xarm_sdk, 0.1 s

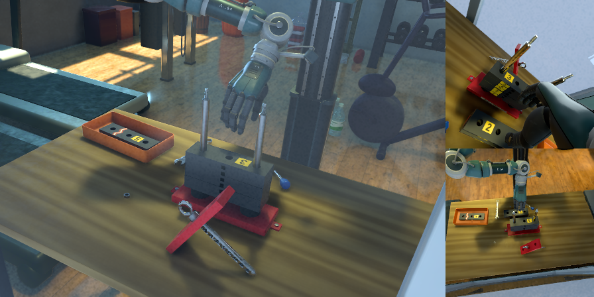R 370 -56 982, 0 -9 -100, 100 -7 0, 67, tips 15 6 124, 21 87 126, 4 88 125, -12 88 121, -28 90 109. Base. Camera 1184 241 1395, -80 -35 -49, -44 90 7
arm.set_servo_cartesian([370.1, -56.3, 982.3, 179.8, 4.9, 85.9])
arm.set_gripper_position(590)
arm.move_thumb(15.2, 5.7, 124.3)
arm.move_index(20.9, 87.1, 125.5)
arm.move_middle(4.1, 87.5, 125.3)
arm.move_ring(-12.4, 88.0, 121.4)
arm.move_little(-27.6, 89.5, 109.1)
base.move(0.0, 0.0, 0.0)

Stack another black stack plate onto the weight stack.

arm.set_servo_cartesian([357.5, -78.2, 927.0, 180.1, 5.0, 86.0])
arm.set_gripper_position(589)
arm.move_thumb(15.3, 5.0, 124.3)
arm.move_index(20.9, 87.0, 125.6)
arm.move_middle(4.1, 88.2, 125.3)
arm.move_ring(-12.4, 88.5, 121.4)
arm.move_little(-27.5, 90.0, 108.6)
